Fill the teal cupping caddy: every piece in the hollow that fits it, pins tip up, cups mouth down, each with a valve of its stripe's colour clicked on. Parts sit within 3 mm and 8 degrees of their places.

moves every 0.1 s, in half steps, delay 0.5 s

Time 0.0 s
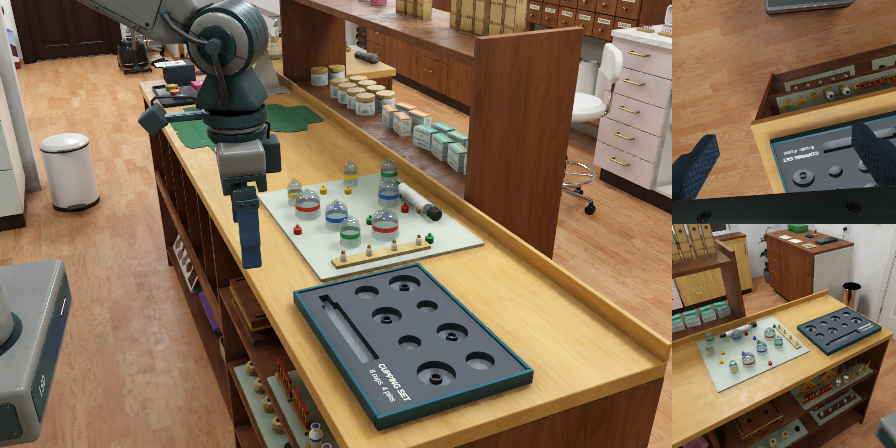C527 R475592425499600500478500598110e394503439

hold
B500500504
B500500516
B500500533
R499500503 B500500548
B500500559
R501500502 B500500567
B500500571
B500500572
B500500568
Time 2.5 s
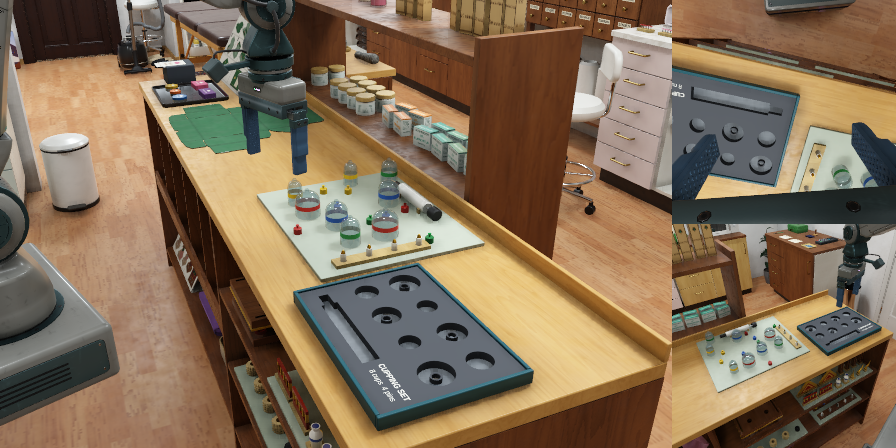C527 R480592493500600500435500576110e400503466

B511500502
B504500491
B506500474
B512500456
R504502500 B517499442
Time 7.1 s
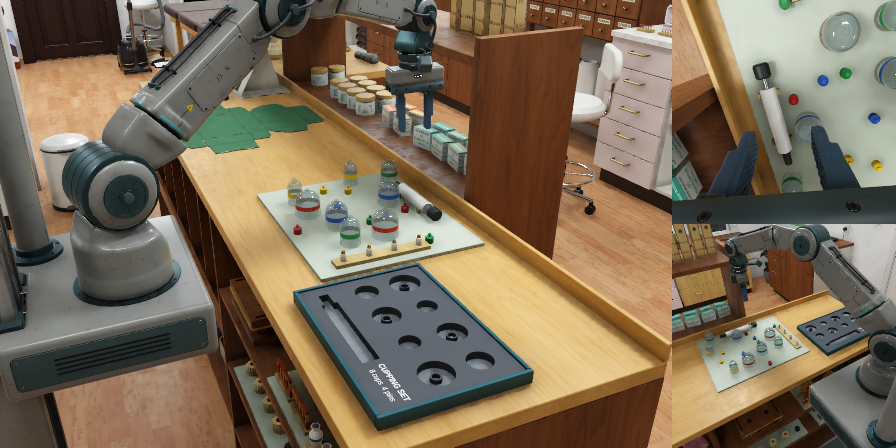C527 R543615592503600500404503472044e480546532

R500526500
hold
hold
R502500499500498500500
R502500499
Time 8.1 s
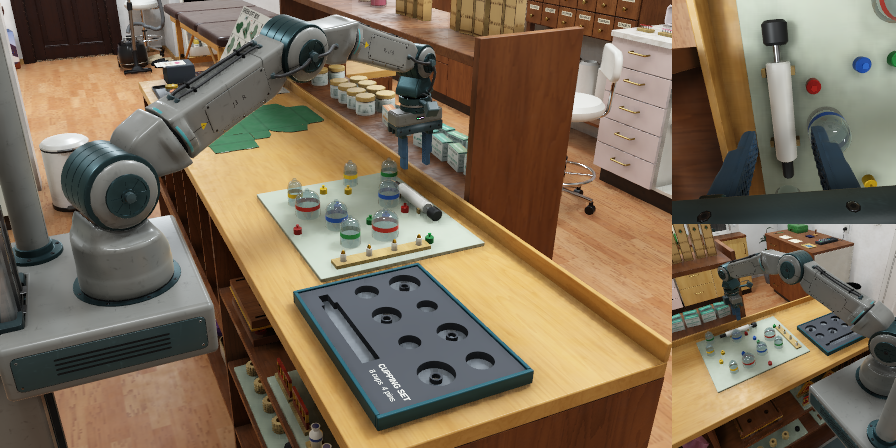C527 R545637601503600501408503462044e484559538

R504554498
R500542500
R498528501
R500516500
hold
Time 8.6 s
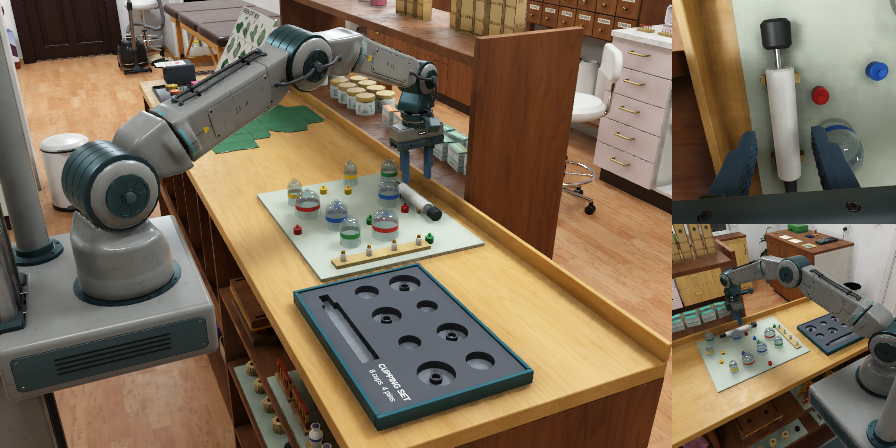C527 R546647600503600501407503463044e486564539

hold
hold
R500500500499500498460
R500500500499500498460
R500500500500500500473
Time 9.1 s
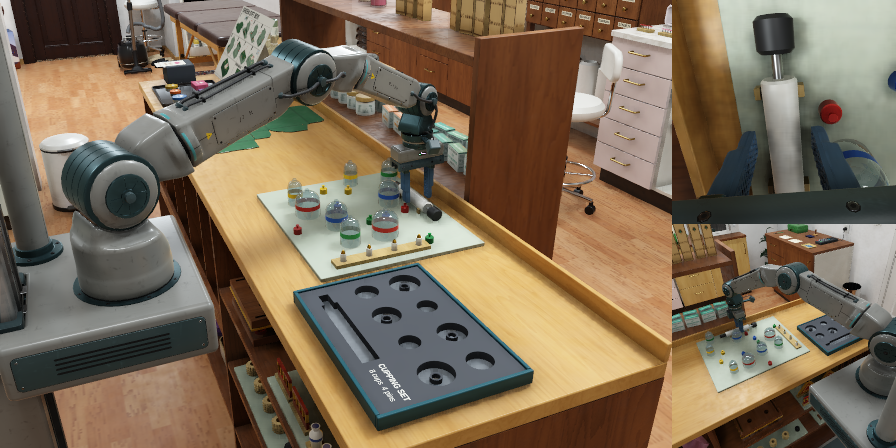C527 R547658600503600501407503463044e487569540

hold
R500484500
R500458500
R497432493
R493420479
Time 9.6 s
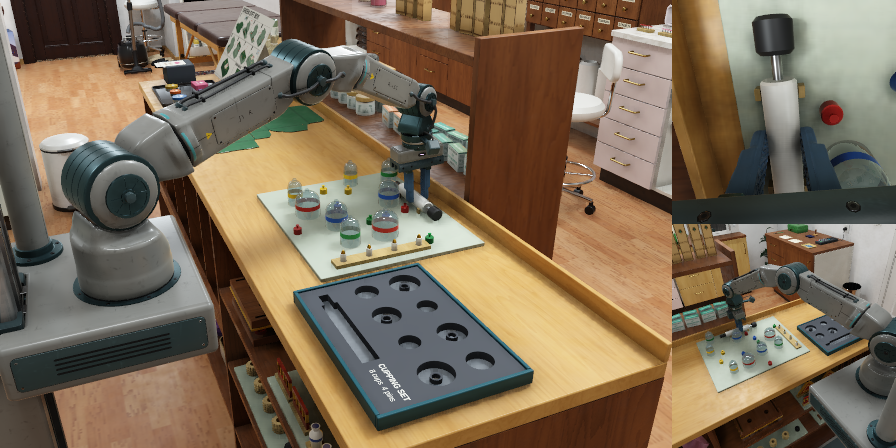C527 R547658600504600501407504463026e487569540

R485430454
R473458422
R469482402e476404443
R465492395499500503500e476416443
R465498395
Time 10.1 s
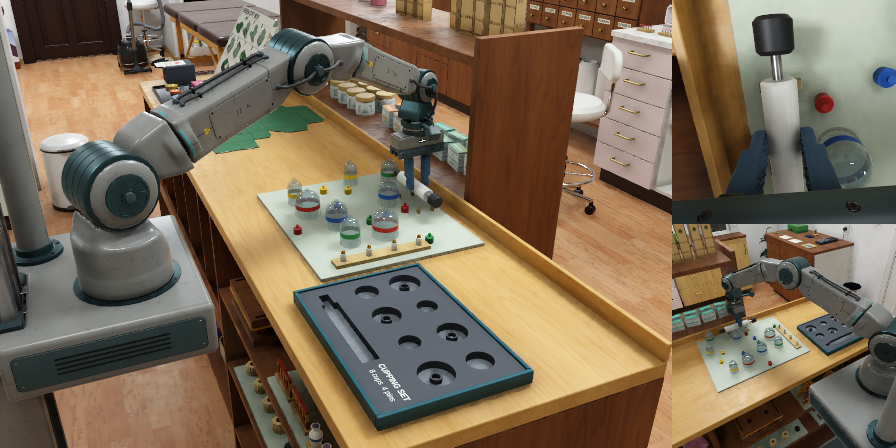C527 R546645598504600501407504463026e485560537

R466500397
R466500397
R466498397
R465498395499500503500
R465498395
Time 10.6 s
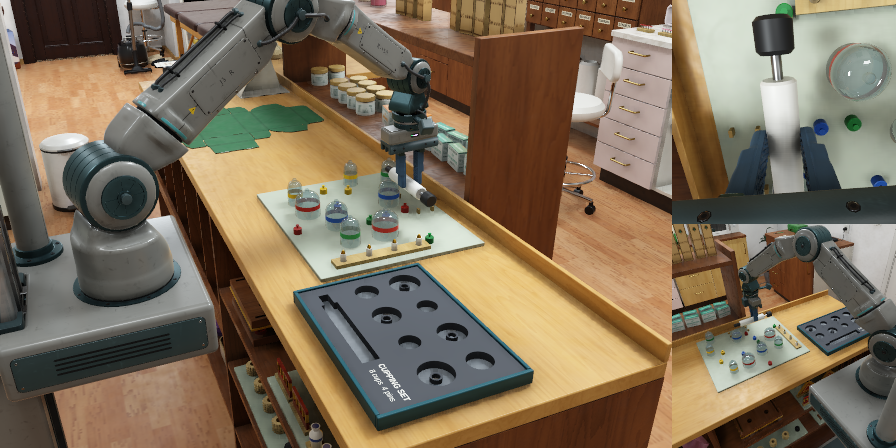C527 R538640574503600501407503462026e480536522

R466500397
R464500398
R464498398498500501500
R466498397
R465500395499500503500
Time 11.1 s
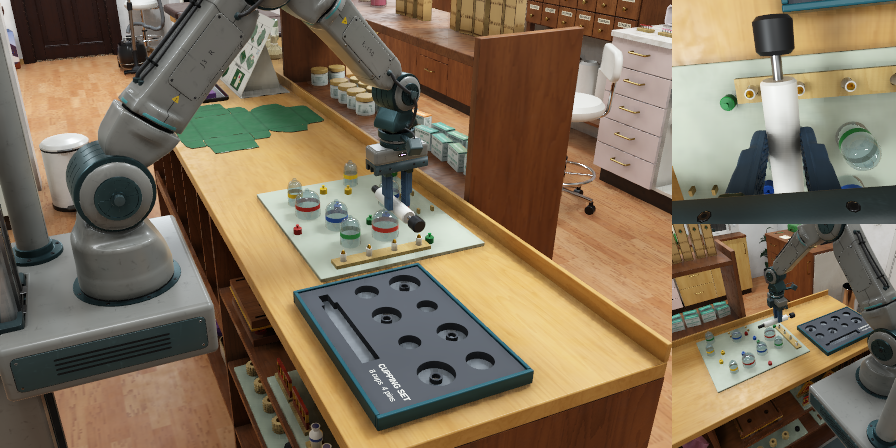C527 R529640545502600501407503462026e474523506

R465500395
R466500397
R466500397498500501500
R466506397
R466512397
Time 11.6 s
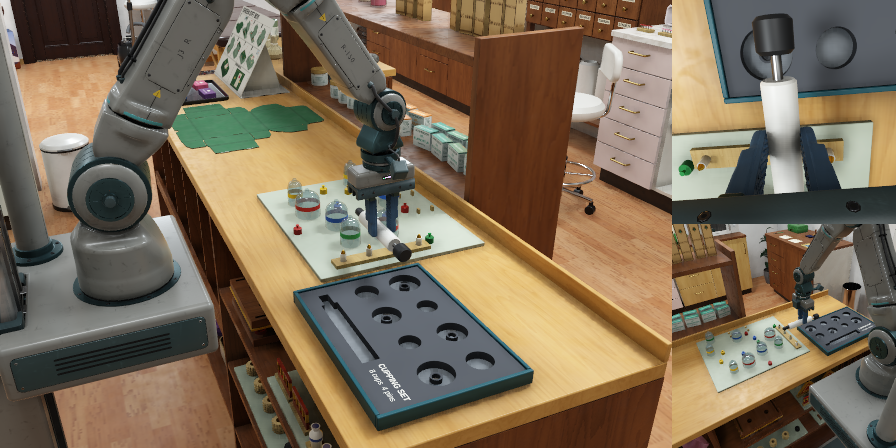C527 R519640517502600501407502462026e467514492

R469520404498500501500
R473530418
R480536441
R489538466
R494530483
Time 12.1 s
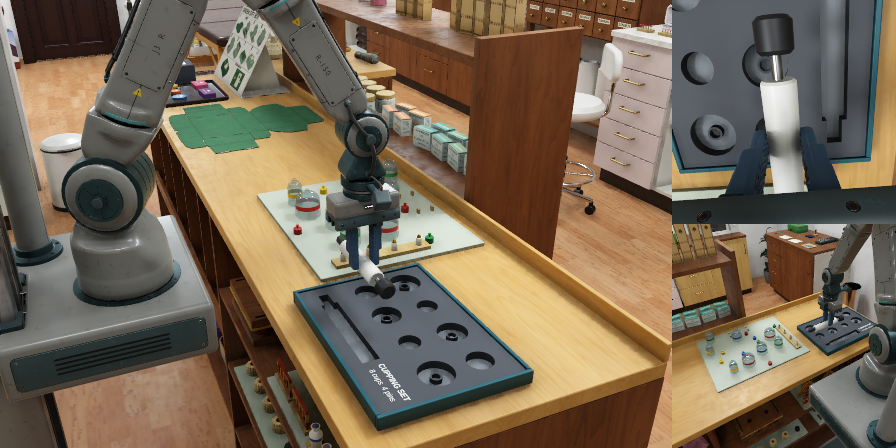C527 R510641489501600500407501462026e461510479

R498514495
hold
hold
hold
R494500501
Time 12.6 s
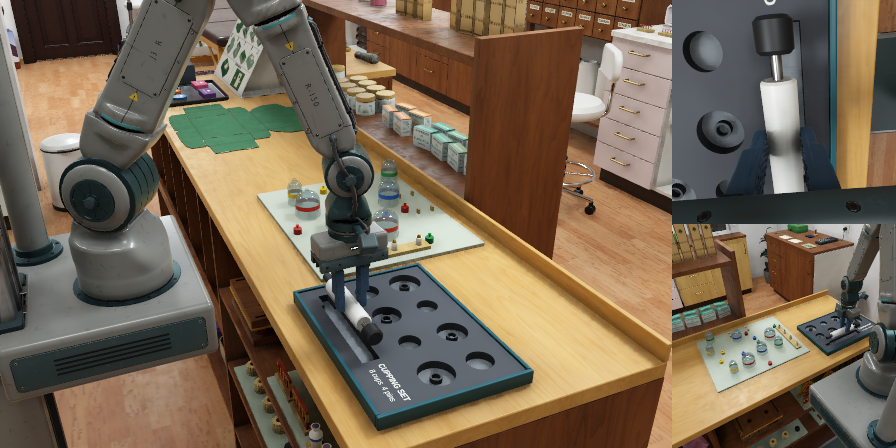C527 R506650475501600500407500462026e465513473

R489502501
R492512502
R498522501
R500522500
R500518500
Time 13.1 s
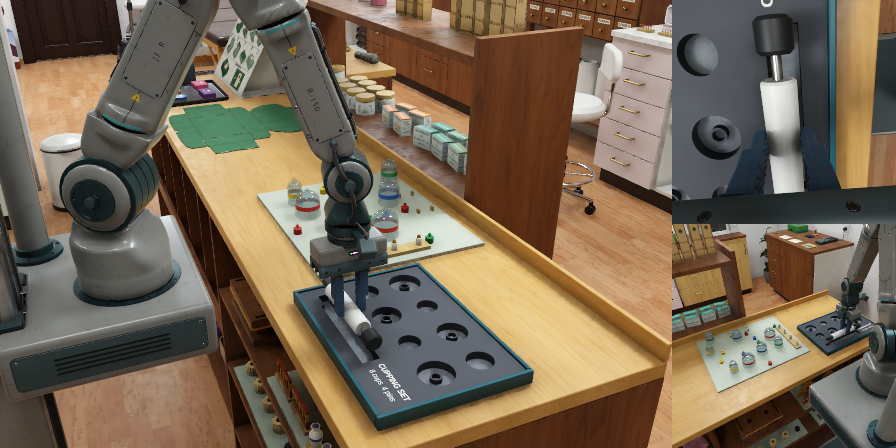C527 R505650475501600500407500462026e466513473

R500518500
R500520500
R500514500
hold
hold
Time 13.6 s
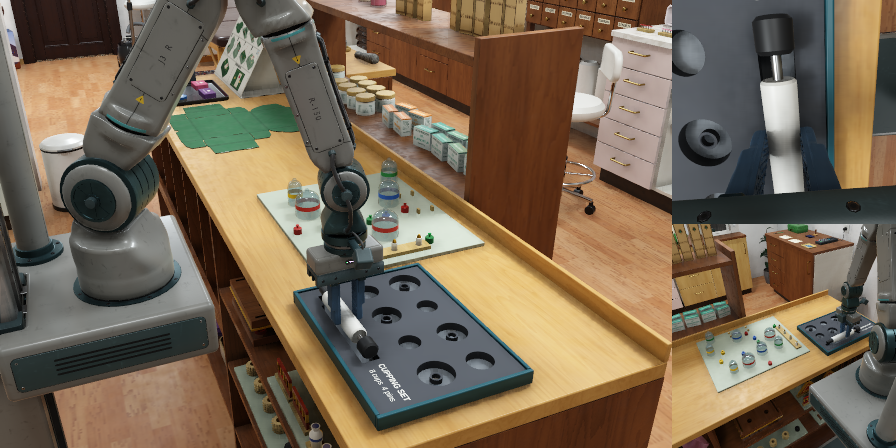C527 R504654475500600500407500462026e469514473

R500500500500500500512
hold
hold
hold
R500494500
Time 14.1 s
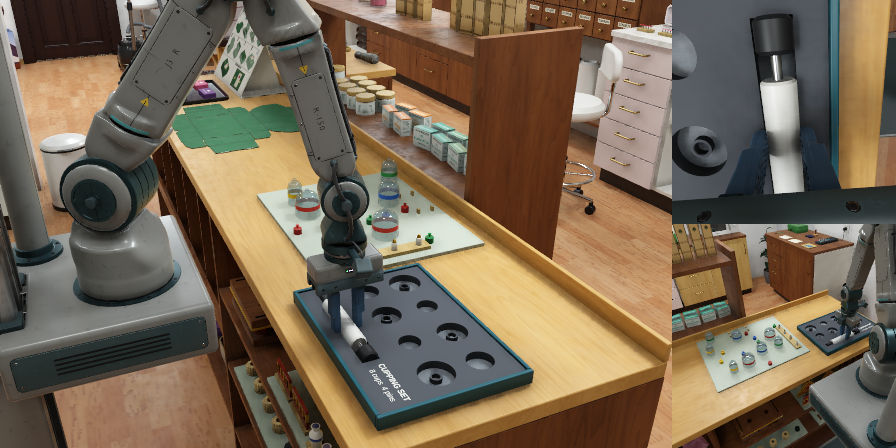C527 R504658475501600500407501462026e472517473

R501472502
R499450507500504500500
R498446521500514500500e451470522
R499454536501526502500
R501468546501532502500
R501478546500534500500
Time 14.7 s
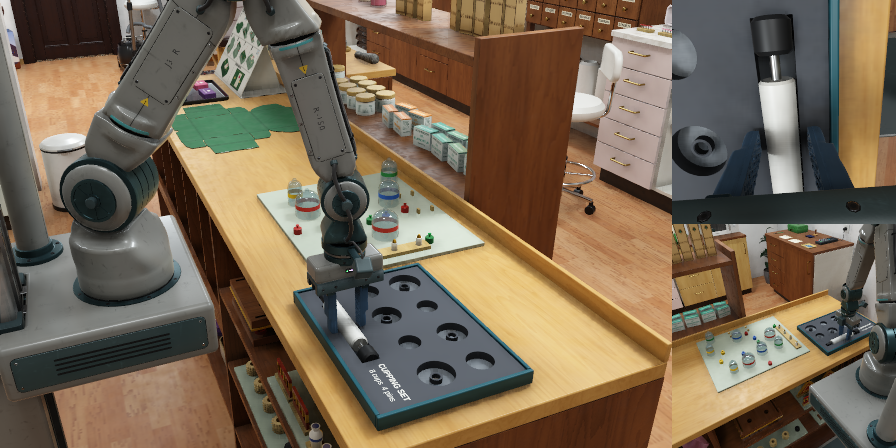C527 R504657475501600500407501462038e472517473

R500486544500536500500
R499490547500536500500
R501492546500536500500
R501494546500536500500
R500496544501536502500
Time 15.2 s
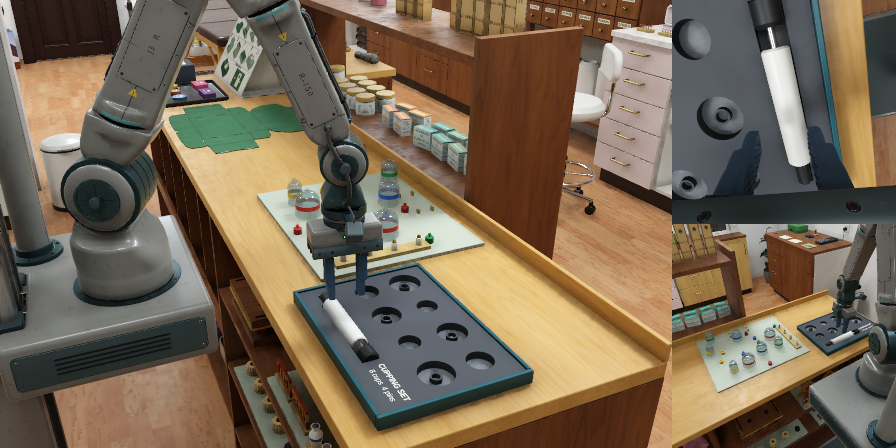C527 R504645483500600500402500481038e460510481

R498496545503536501500
R500498544502536499500
R501500546500536500500
R499500547500536500500
R499500547500536500500
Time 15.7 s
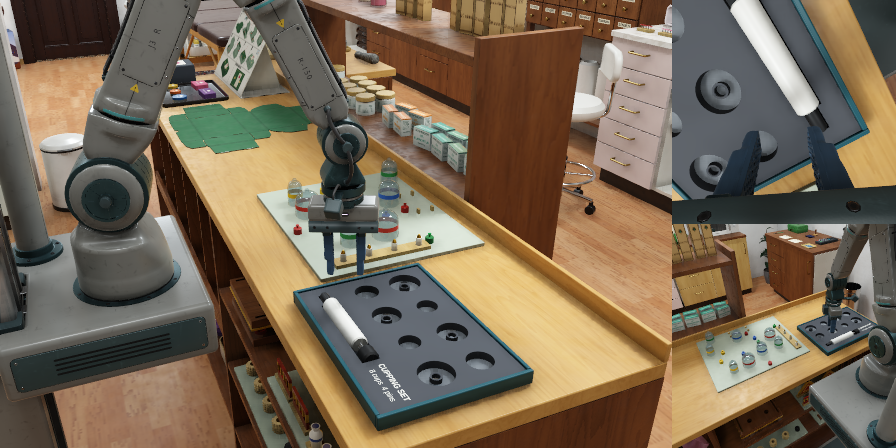C527 R504643496500600499401500515038e458509489

R500500544500536500500
R500500544500536500500
R501500546500536500500
R501500546502536499500
R498500545502536499500
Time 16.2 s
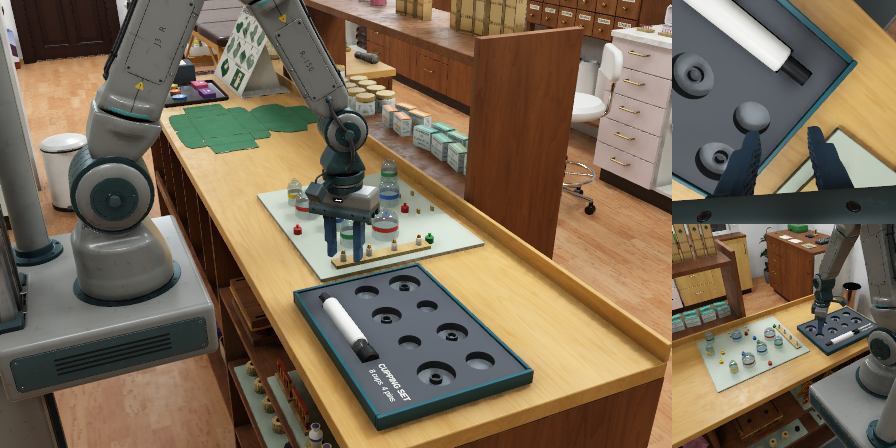C527 R504642508500600500412500548038e457510496

R498500545500536500500
R501500546500536500500
R501500546500536500500
R500500539500530500500
R500500533500522500500
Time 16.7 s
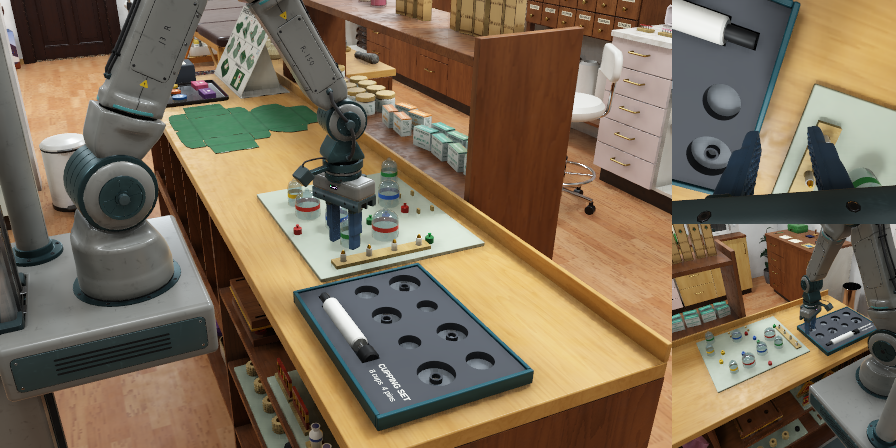C527 R504642519500600500431500572038e457511503

R500498520
hold
R500500500502500499500
hold
hold
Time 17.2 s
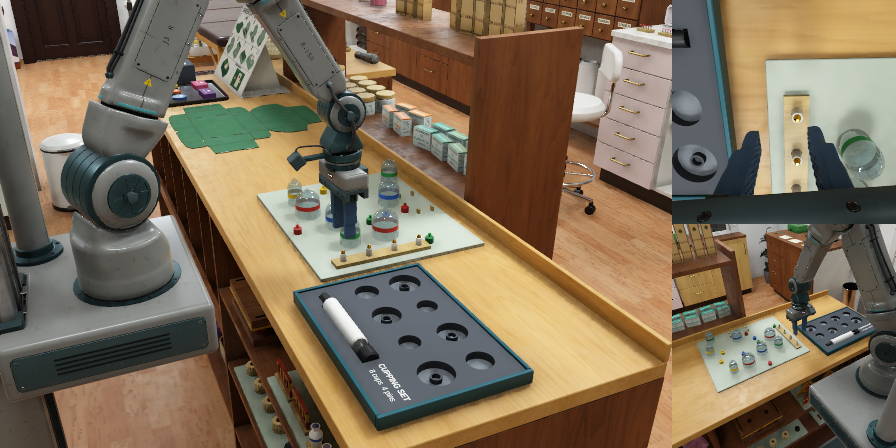C527 R504642532500600499460501592038e455514512

R497526499500500500490
R495552498
R496562500
R498554501
R499538498
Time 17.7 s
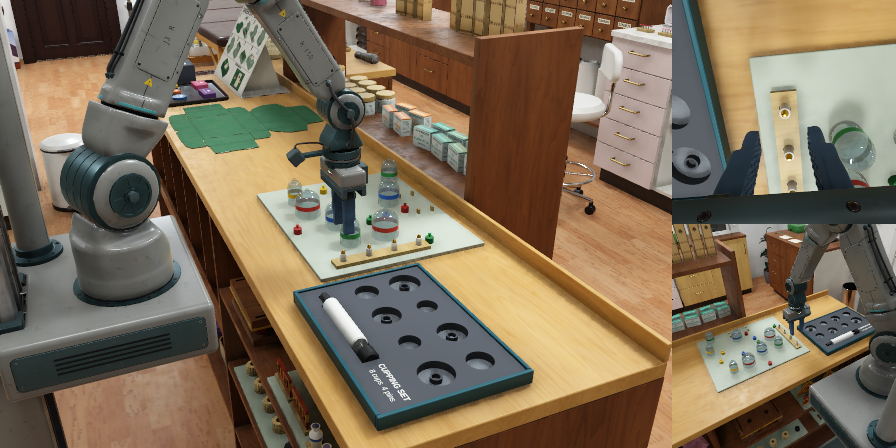C527 R504642533500600500463500593038e455513512

R500526500
R500512500
R500504500
hold
hold
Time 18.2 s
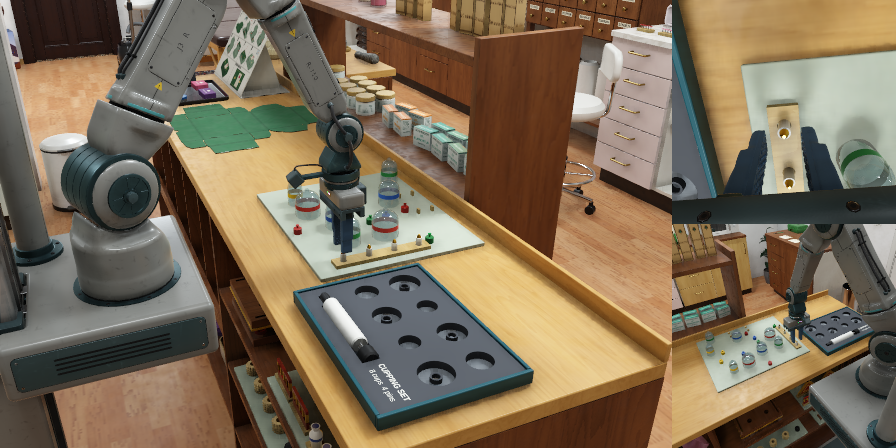C527 R503654533500600500463500593028e462519517

R500500500501500502472
hold
R500500500500500500500
hold
R500484500
R500458500
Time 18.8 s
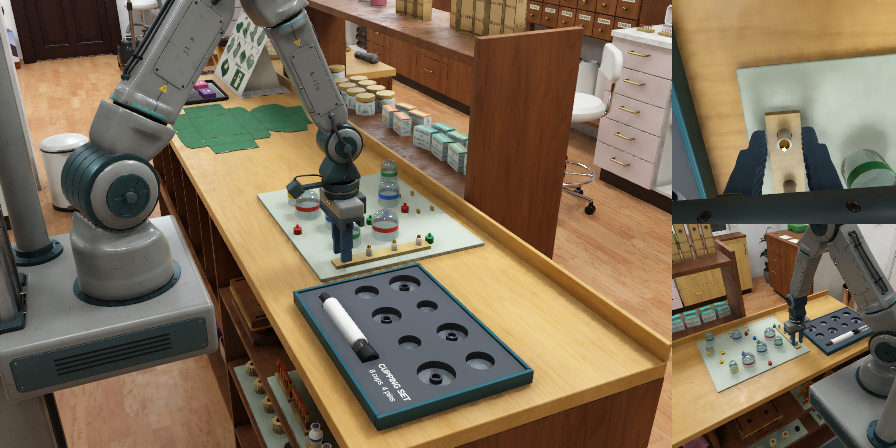C527 R503657533500600500463500593028e464521518

R506452480
R521468444
R533486414
R538494401e522494457
R537498397e525498458
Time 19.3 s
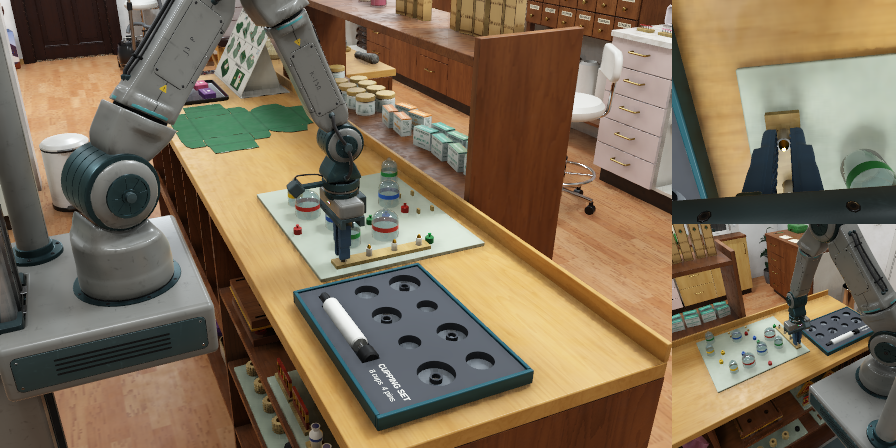C527 R503656533500600500463500593010e464520517

R537500397e527502453
R539500397e528504450
R537500397e528506450
R538500399e528508450
R539500398e528510450
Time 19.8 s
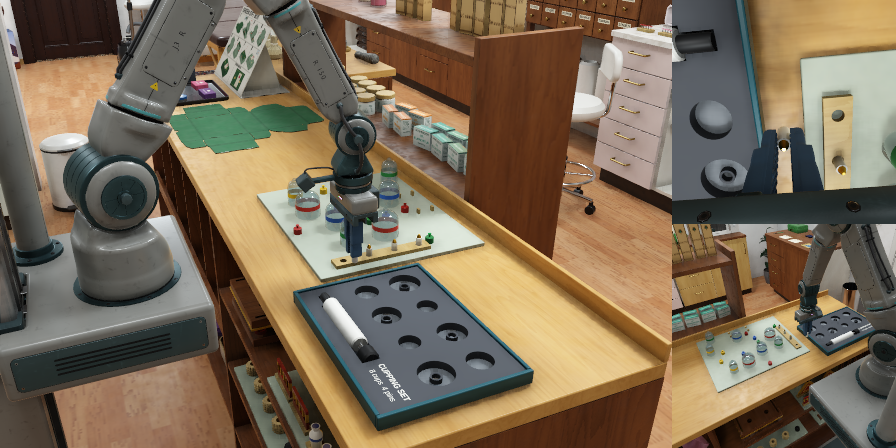C527 R510649515500600501463499593010e465516504

R539500397e526512451
R538500399e525514449
R538500399497500499500
R538504399
R536506405
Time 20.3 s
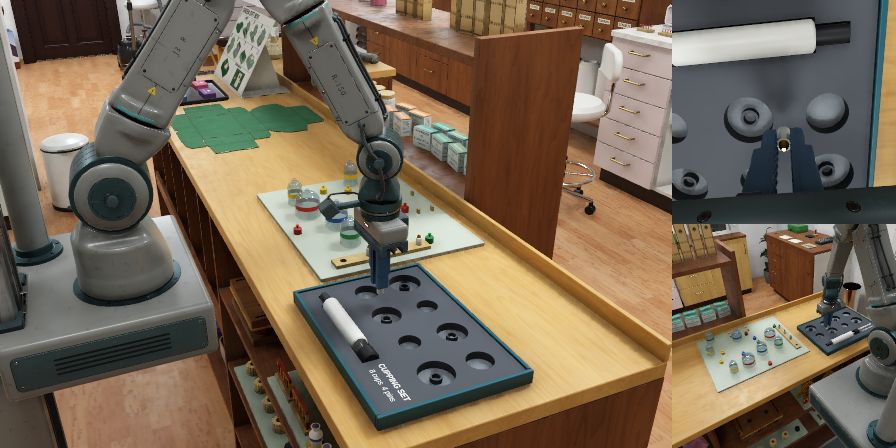C527 R520649487500600501463499593010e472517490

R531510413
R525512429
R517518450
R512516473
R507508490
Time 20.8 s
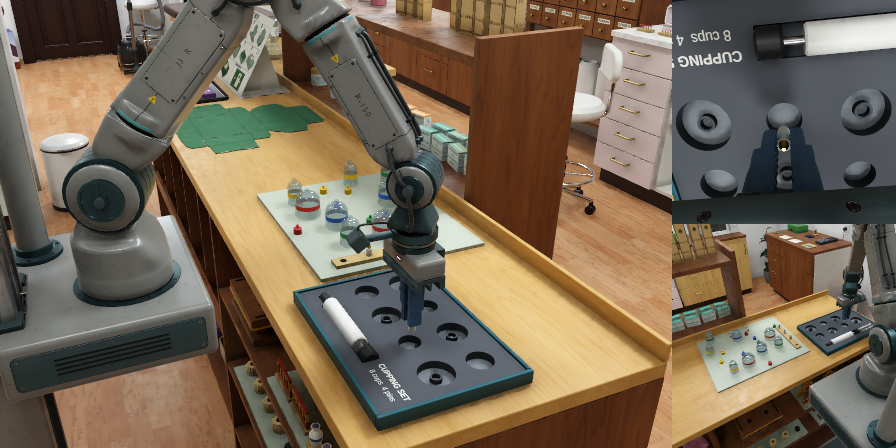C527 R531649460500600500463500593010e480522477

hold
hold
R498508501
R496518502
R498524501
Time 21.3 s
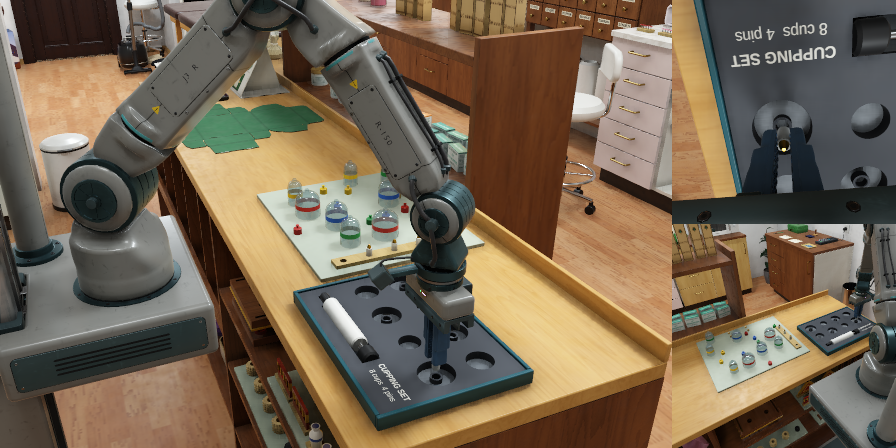C527 R536653446500600500463500593010e484527470

R500522500
R500514500
hold
hold
R500500500
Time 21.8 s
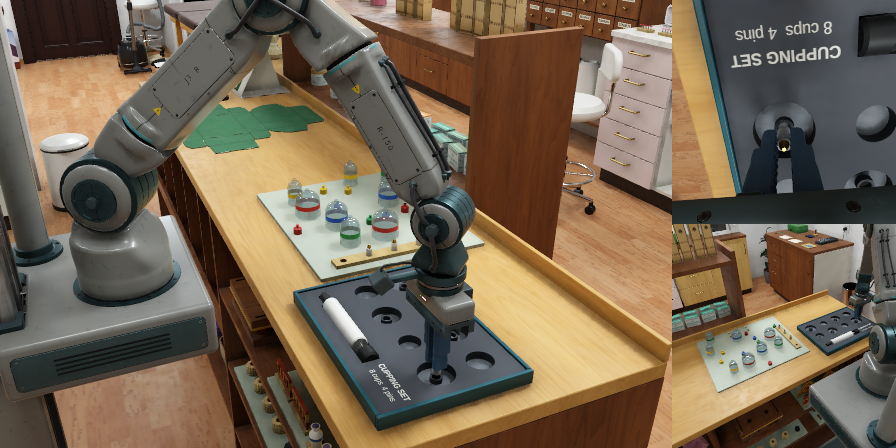C527 R536656446500600500463500593010e486529469

hold
hold
hold
R500500500500500500518
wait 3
R500490500
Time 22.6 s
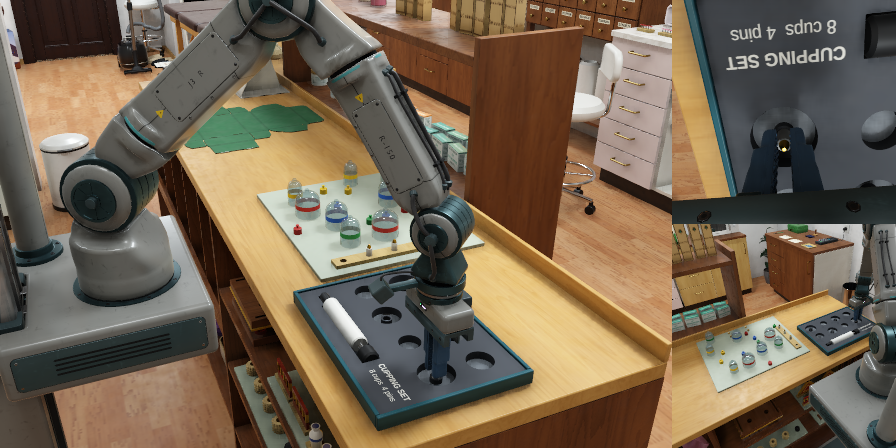C527 R536658446500600500463500593010e487530469

R500466500
R497446512
R492440536
R487448563
R482464585
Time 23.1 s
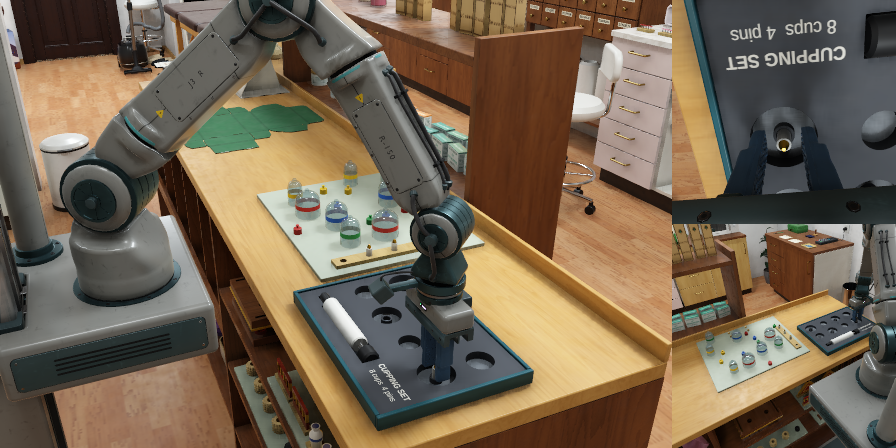C527 R536657446500600500463500593028e486529469

R479478598
R479490602
R479496604
R479498604
R478498605
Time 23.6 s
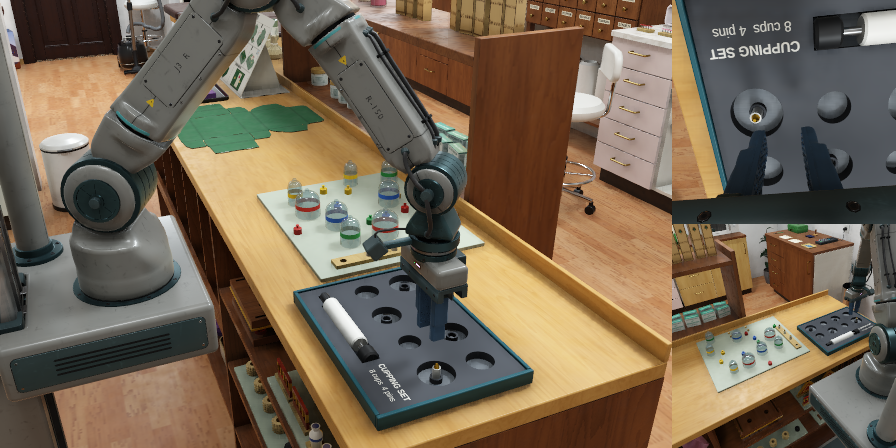C527 R534644456500600500463500593028e479522475

R478500605
R479500604
R479500604503500501500
R477500603
R477500603
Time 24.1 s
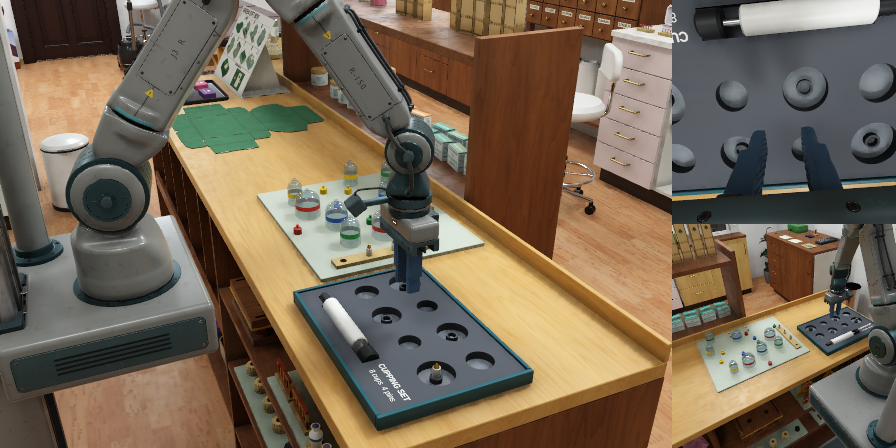C527 R527642486500600499463501593028e470516491

R478500605
R479500604
R481500597
R483500583
R487500559
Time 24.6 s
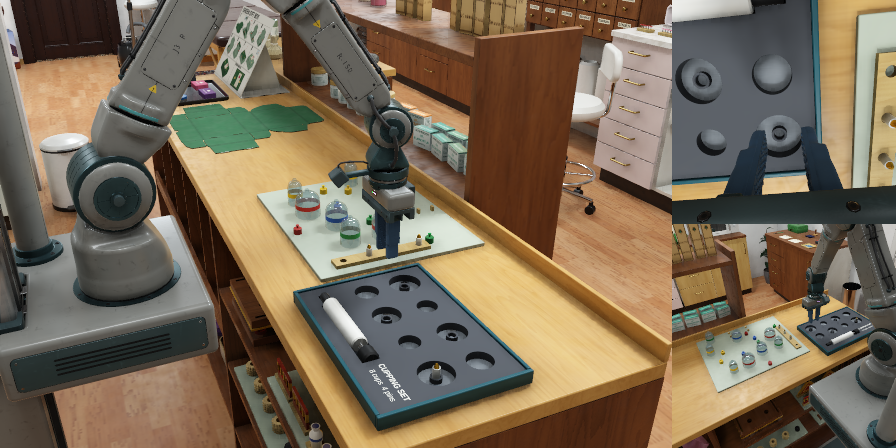C527 R521642514500600500463500593028e466516503

R495500527
hold
hold
R500500500
R498510501
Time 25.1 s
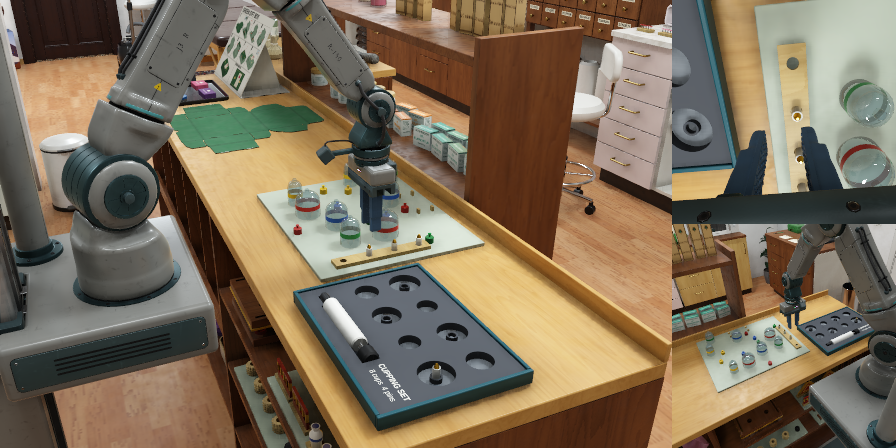C527 R516642538500600500463500593028e462518514

R499534498
R499554498
R500558500
R498550501
R500536500
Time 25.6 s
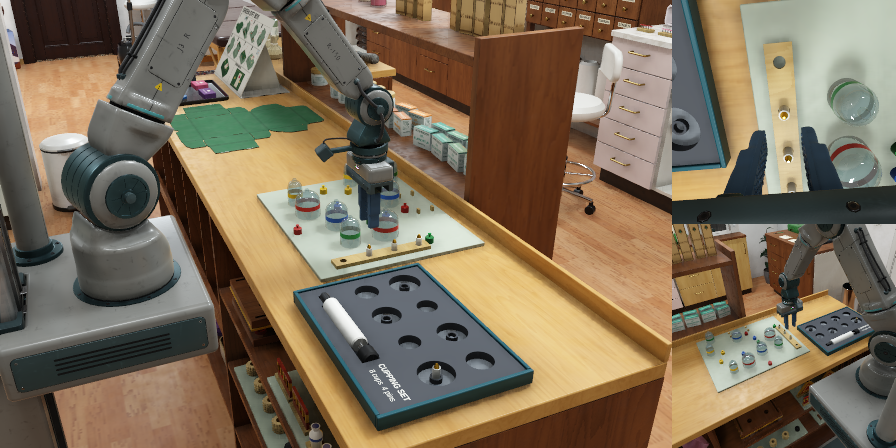C527 R516642539500600500463500593028e462518514

R500522500
R500510500
hold
hold
R500500500500500500472
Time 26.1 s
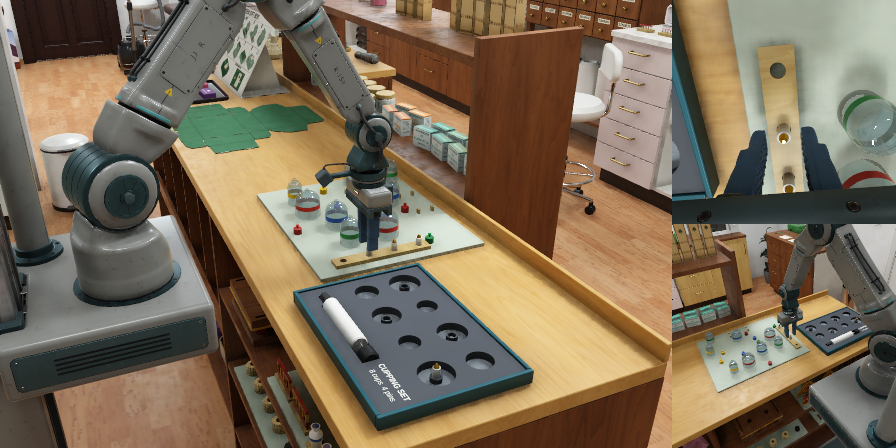C527 R516656539500600500463500593028e470525518

hold
hold
hold
R500488500
R500462500
R506448484e474472486
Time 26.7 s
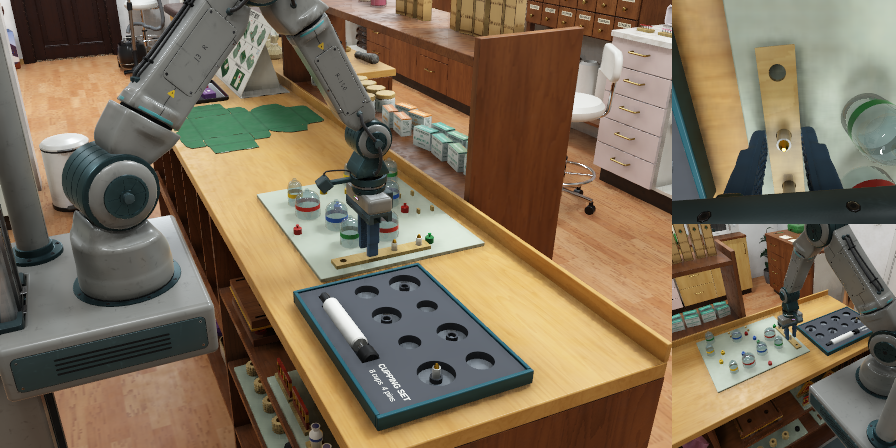C527 R515657539500600500463500593011e470526519

R522464448e492480473
R537488417e516492458
R546498400
R545498396
R545498396
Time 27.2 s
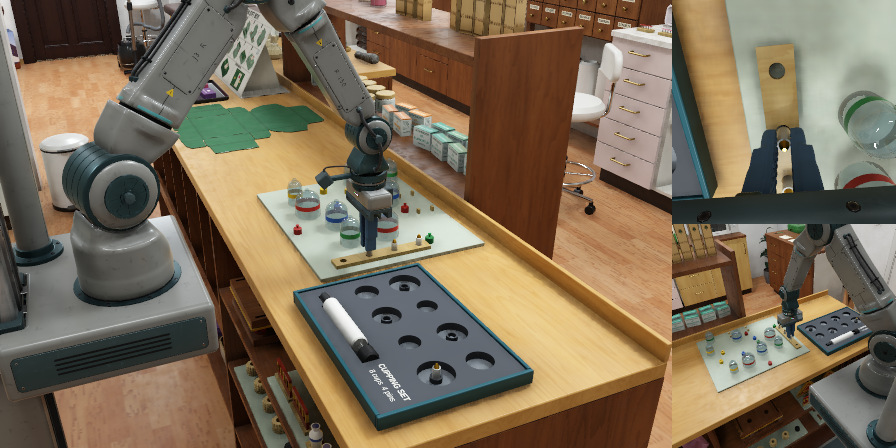C527 R516652538500600500463500593010e467522517

R545500396
R547500397
R546502398
R545502396497500499500
R544506399
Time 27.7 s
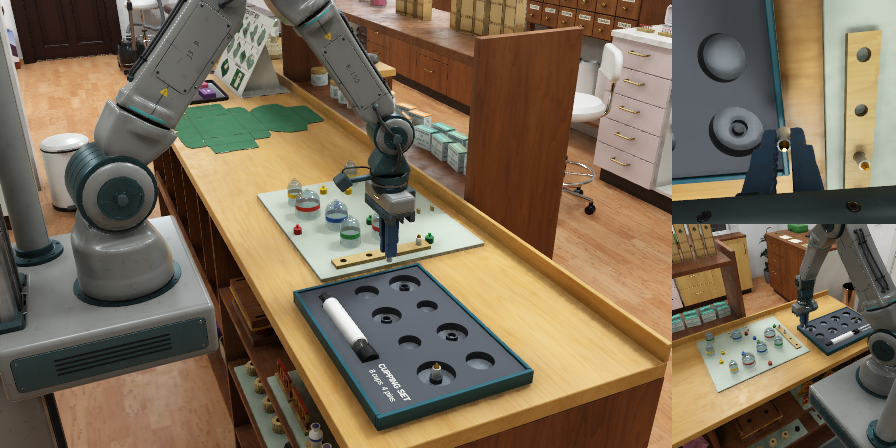C527 R526649515500600501463499593010e473522504

R541508411
R532512426
R523516445
R515518467
R507510486
